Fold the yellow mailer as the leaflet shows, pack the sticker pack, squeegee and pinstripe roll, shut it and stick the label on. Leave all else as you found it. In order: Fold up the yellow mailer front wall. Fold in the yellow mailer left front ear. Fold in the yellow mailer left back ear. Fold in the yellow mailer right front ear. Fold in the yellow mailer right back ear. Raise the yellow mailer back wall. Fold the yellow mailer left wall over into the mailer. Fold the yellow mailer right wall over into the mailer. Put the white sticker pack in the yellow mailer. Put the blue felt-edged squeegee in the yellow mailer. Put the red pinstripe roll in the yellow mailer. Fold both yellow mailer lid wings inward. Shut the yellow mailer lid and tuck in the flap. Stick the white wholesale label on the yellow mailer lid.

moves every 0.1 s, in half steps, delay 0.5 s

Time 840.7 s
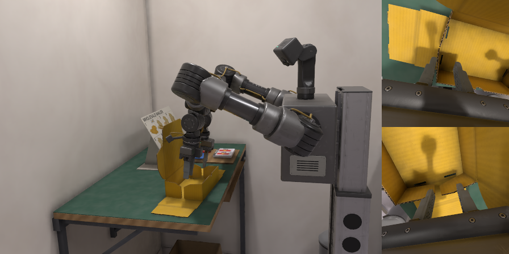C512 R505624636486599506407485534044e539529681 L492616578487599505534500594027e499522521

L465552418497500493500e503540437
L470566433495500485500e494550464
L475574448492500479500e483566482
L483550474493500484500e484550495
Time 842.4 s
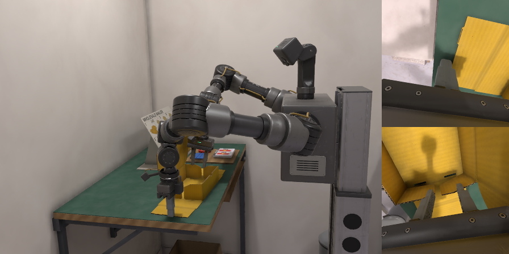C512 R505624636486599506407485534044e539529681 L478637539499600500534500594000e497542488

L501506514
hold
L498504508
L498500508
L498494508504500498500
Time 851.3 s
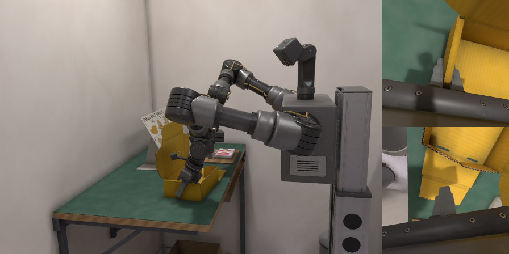C512 R519619648492600503403493478000e549523694 L483636582456588517536500593009e492540525

R507514539504464500500
R507514539504464500500
R508514537505464499500
R507520535504464498500
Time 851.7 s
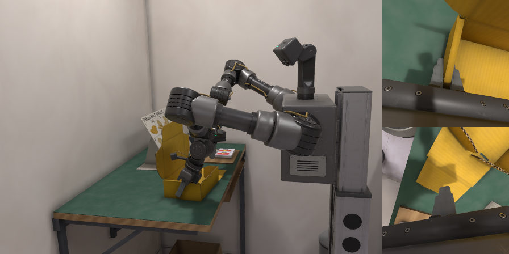C512 R521621656490599504412493452000e554524700 L483636582456588517536500593009e492540526

R505528531501464494500
R502540524499464490500e503524518
R499550521498466487500
R499552518497466486500
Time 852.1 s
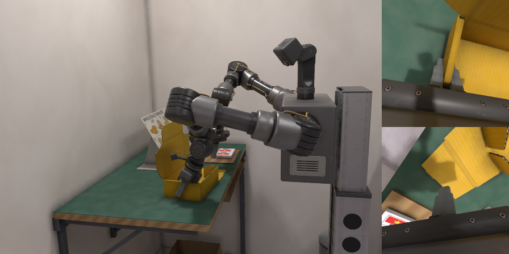C512 R524623664488599505429495430000e558526707 L483636582456588517536500593009e492540526

R500548516497468486500
R498532511498480492500
hold
hold
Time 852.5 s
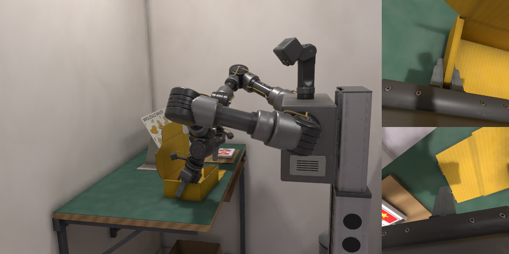C512 R525630670492600503449498414000e561530712 L483636582456588517536500593009e492540525

hold
R499510497503504499500
R502518492504506498500
R500516488
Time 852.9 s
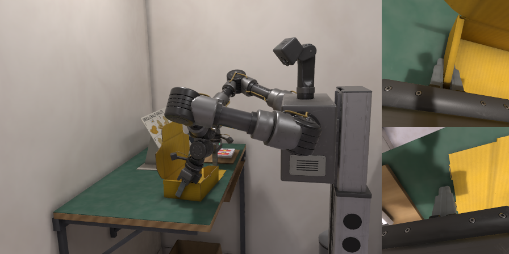C512 R526638672499600500466500406000e559537713 L483636582456588517536500593009e492540525

R494508487501502498500
hold
hold
R496498500497500501500
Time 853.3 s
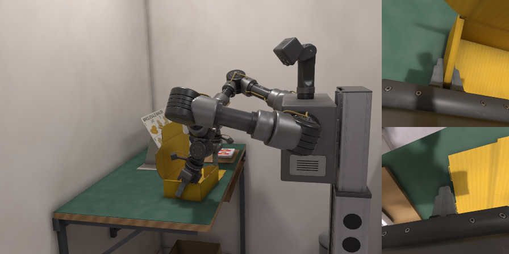C512 R526638672499600501464501407000e558537713 L483636582456588517536500593009e492540525

R494492499495500501500
R495486497493500503500
R493482496491500504500
R492478493485500505500
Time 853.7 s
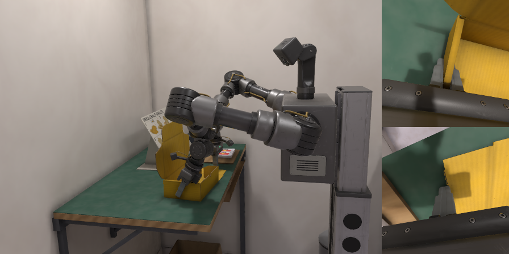C512 R526640670500600502463502407000e555538711 L483636582456588517536500593009e492540526

R492474490479500508500
R489472487473500510500
R488472481469500512500e557508541
R485474475467500513500
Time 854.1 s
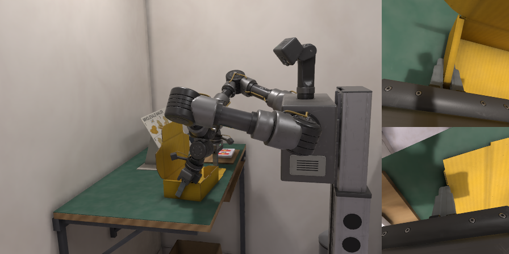C512 R526638670499600500463500407000e557537712 L483636582456588517536500593009e492540525

R484476469464500513500
R481478465463500515500
R482484468466500514500
R496494500477500512500
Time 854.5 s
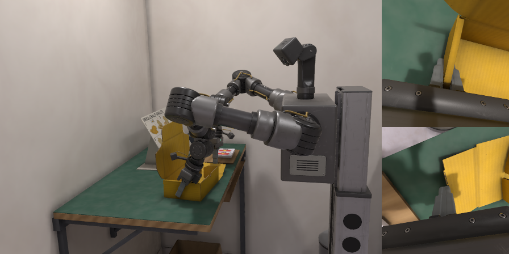C512 R526631668493598484463482409000e566537719 L483636582456588517536500593009e492540525

R511506537489502507500
R517524553500504504500 L491518504
R515542549506504501500
R507558530507502500500e506518506
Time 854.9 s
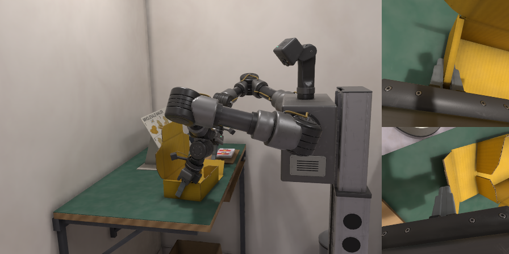C512 R523625662483590461467457416000e578542728 L483636582456588517536500593009e492540525

R501562514505500499500
R499542506
R498516503
hold
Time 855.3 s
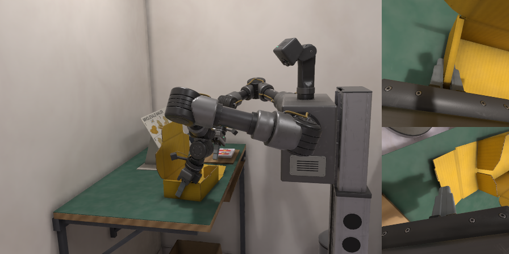C512 R526628669478587456468451419000e589548734 L483636582456588517536500593009e492540525

hold
R485498482487502506500
R478494463474502512500
R479486462467502515500
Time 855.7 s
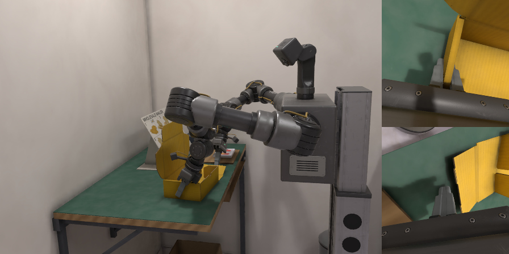C512 R527638672478588458468453418000e588552735 L483636582456588517536500593009e492540526

R481474465468504518500
R482466464477504514500
R483462462489504510500
R478458456501504505500
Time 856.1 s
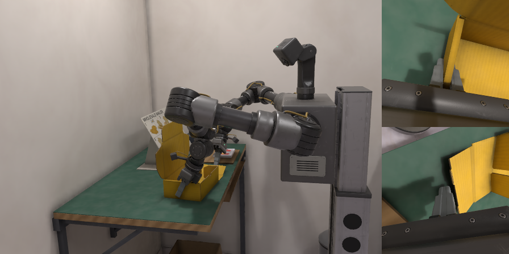C512 R526637670476586456468450420000e589553735 L483636582456588517536500593009e492540526

R474454449509504501500e448454478
R474450447516504496500e427432463
R475450448524502491516e419420453
R475452445528500489500e407414434
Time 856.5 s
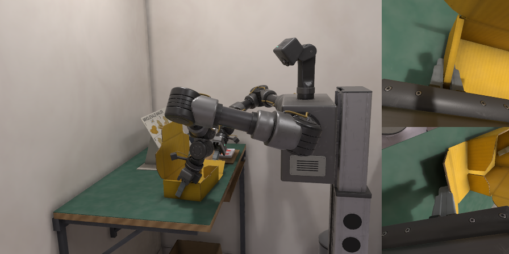C512 R523631661465572440473431433000e595559737 L483636582456588517536500593009e492540525

R472460441528500489540e404410416 L491518504503496507500
R469474435529500487540e400414399
R471490436526500488540e407432395
R478516459516500493536e436472431
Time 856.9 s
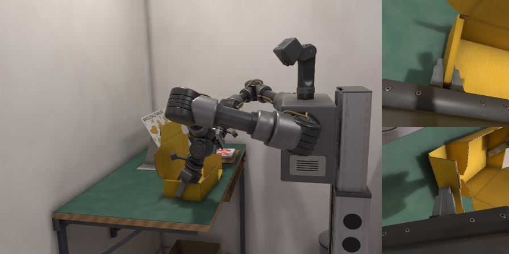C512 R518620651464577447471437428000e586551733 L483636582456588517536500593009e492540525

R490536485507500497533
R497544501
R497538501503498499486
R494530491507498497500
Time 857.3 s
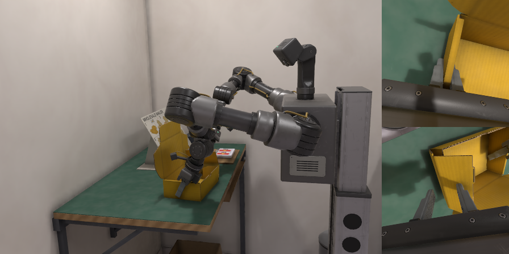C512 R513613638471588464467455417051e566533717 L483636582456588517536500593009e492540525

R490520482510500495464
R485514479516502496500
R481514481524502496483
R478520489530502497500
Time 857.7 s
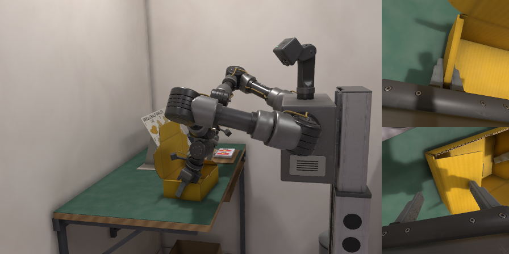C512 R512619634472591468466460415091e556531708 L483636582456588516536500593009e492540525

R478528498533502499494
R479532508537502501500
R480534514536502506488e462490400
R480536518531502514500
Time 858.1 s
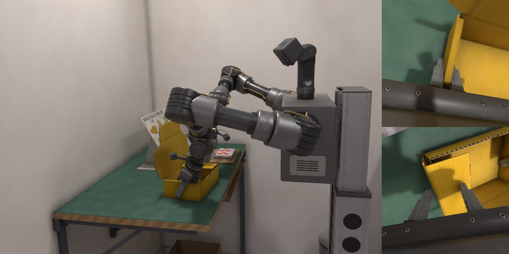C512 R510622630474594477465468412054e549531700 L483636582456588516536500593009e492540526

R477538519523502523490
R478526522518502528492
R477514519513500529490
R481508519507500519488
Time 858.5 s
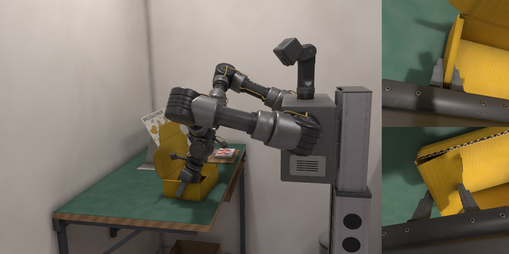C512 R506628630475597501463491407042e540527681 L483636582456588516535500594009e492540526

R491504518503500507479
R495504516
hold
R496504507
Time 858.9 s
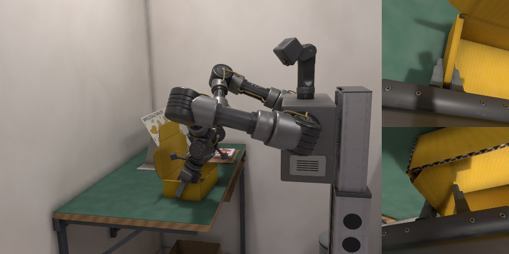C512 R503632633461591516463500407029e535528667 L483636582456588516535500594009e492540526

hold
R496512507503502499497
R496520507503502499497
R497528505
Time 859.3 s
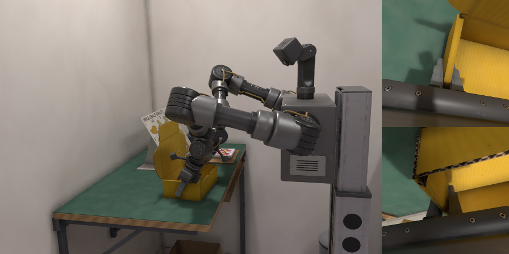C512 R502633636453587517464499407012e534529667 L483636582455588516534501594009e492540526

R495536504
R495540504
R495544504
R495540504
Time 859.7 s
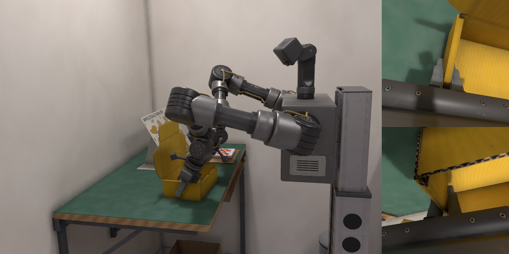C512 R502633636453587517464500407010e534529667 L483636582455588516534500594009e492540526

hold
R494534506
hold
hold
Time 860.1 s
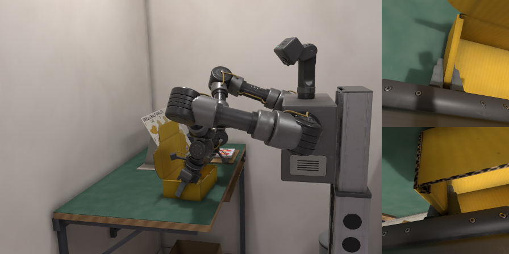C512 R502635636454587518464500407010e533531667 L483636582455588516534500594009e492540526

hold
R492512505503502507517 L486506508503504507518
R495490504502502504500e506484487 L485488510502506504500e501488491
R505454499495502492500e524452507 L497454505498506492500e513456478
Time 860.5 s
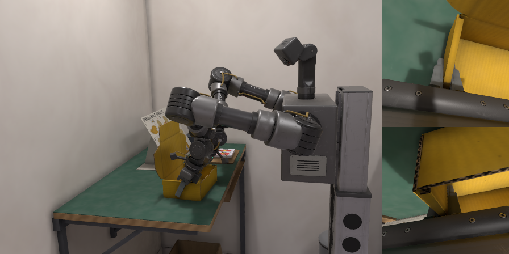C512 R502636636456588517464500407010e533532668 L483636582455588516534500594009e492540526

R524422491490502478540e543432533 L520422491491502476500e523430470
R539406489488502469540e550430544 L535408481488500469500e529426464
R540412496486504468540e550442544 L532414470486500468500e528438458
R530448523487516478540 L505444442490502473500e520464435
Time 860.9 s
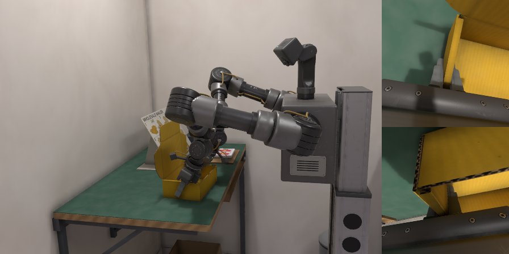C512 R502636636456588517464501407010e533532668 L483636582456588516534501594009e492540526

R524482549490530489540 L479474410494500480500
R524500561493538496500 L469490393495500485500
R524498561495538497500 L472492396496500488500
R526498565493538496500 L484494437498500492500
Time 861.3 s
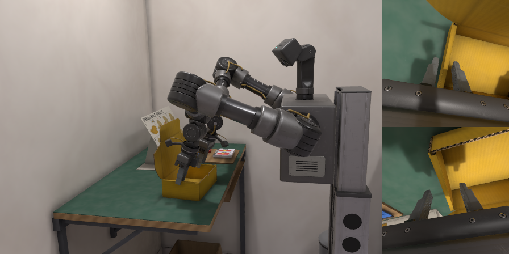C512 R507620635472595512462501407062e541520673 L486620581471595511537500593027e496528521

R527500568493538496500
R524502568493538496500 L502502501
R522502567495538497500e537502551 L501502503
R526500562495538497500e539502547
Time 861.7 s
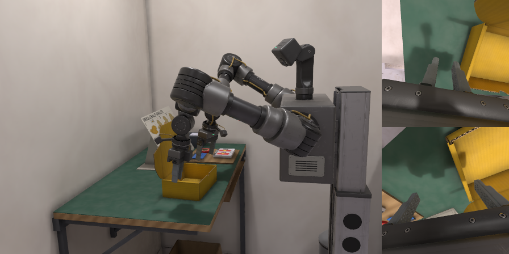C512 R513616645481598510443498418110e548516684 L482614562485599506537500593027e500524503

R527498560495538497500
R524500564495540497500
R522502565495538497500
R523500566495538497500
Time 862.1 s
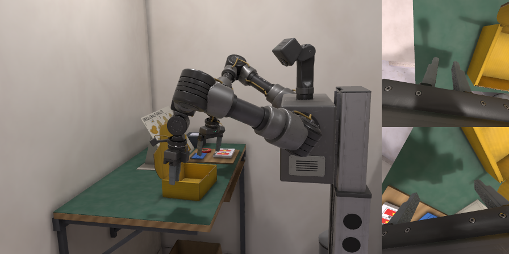C512 R518615658486599510425496434110e555518697 L481613557487599506537499593027e501525496

R524500564495538497500
R524500561495538497500e548510541
R524498561495538497500e548510536
R524498561495538497500e548514536
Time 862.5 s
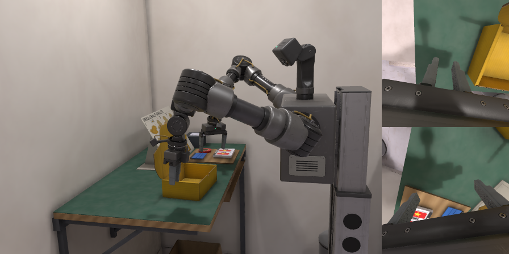C512 R523615673492599509408496462110e564519707 L481613556487599506537499593027e501525496

R524500564493538496500e548518536
R523500563495536497500e546516532
R524502564495536497500e545518530
R526510569497528498500e547526531
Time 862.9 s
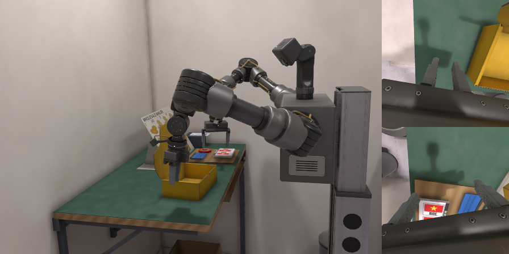C512 R528615686496600506401497489110e574522717 L481613557487599506537499593027e501525496

R530520579498518499500e550528530
R532530587
R533534588500500500500
R522524556
